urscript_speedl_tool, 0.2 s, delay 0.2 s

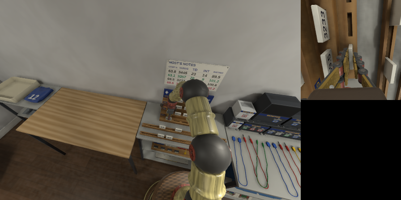R 177 931 617, 1 100 2, -22 2 -98, 9. Base. Camera 991, 0 74 67, 100 0 0

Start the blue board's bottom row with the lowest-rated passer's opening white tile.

speedl(in_tool([0.002, 0.001, 0.003, 0.00, 0.00, 0.00]), a=5)
rq_move(217)
set_base([0.000, 0.000, 0.00])
